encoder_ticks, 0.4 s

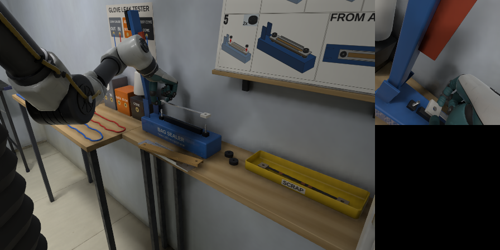R joints 30 2 70 -22 -72 37, 586 -317 127, -4 -4 -100, 79 -61 -1, 8, tips 19 30 108, 18 62 109, 7 45 63, -10 43 56, -22 42 51. Torso joints 454. Base. Camera -236 -477 424, 91 9 -41, 8 -100 -3
2390,2075,2847,1796,1225,2472,8,19,30,108,18,62,109,7,45,63,-10,43,56,-22,42,51,454,0,0,2048

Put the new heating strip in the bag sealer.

2431,2061,2724,1768,1301,2514,0,20,56,91,24,37,90,7,45,63,-10,43,56,-21,41,52,454,0,0,2048
